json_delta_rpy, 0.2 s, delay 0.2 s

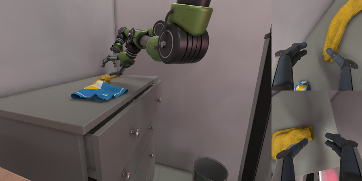R 703 -315 267, 0 1 -100, -17 -99 -1, 46, tips 0 -32 145, 12 31 146, -12 31 146. L 596 -65 260, 85 28 -44, -22 -58 -79, 52, tips 0 35 145, 12 -34 147, -12 -34 147. Base. Camera 90 542 328, 47 -85 -24, -88 -48 -2

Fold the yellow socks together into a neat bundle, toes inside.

{"right": {"grip": 0.36}, "left": {"position": {"x": 1.3, "y": 2.3, "z": 0.3}, "rotation": {"roll": -11.2, "pitch": 8.7, "yaw": 13.3}}}
